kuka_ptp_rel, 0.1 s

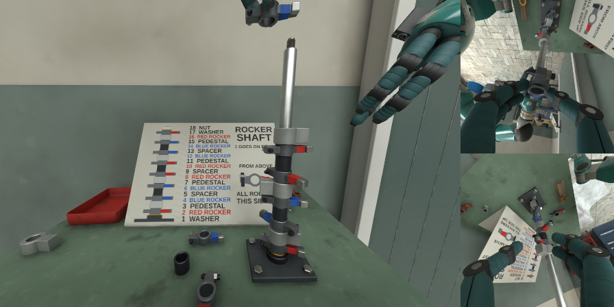R joints -22 117 56 118 134 -55 -116, 425 -205 279, 12 56 -82, -89 42 16, 43, tips 0 -30 145, 12 29 146, -12 30 146. L joints 151 53 -94 85 -29 70 56, 455 -60 438, -16 -56 -81, 99 -8 -13, 26, tips 0 20 145, 12 -19 146, -12 -28 147. Torso joints 383. Base. Head 0 11. Camera 188 0 262, 98 0 -19, 0 -100 0

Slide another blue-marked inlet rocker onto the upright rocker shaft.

R: PTP_REL {A1 0.04, A2 -0.01, A3 0.03, A4 0.01, A5 -0.01, A6 -0.04, A7 0.05}
R: GRIP(43.0)
L: PTP_REL {A1 0.54, A2 -1.27, A3 -0.31, A4 -0.37, A5 0.33, A6 -0.75, A7 0.48}
L: GRIP(12.0)
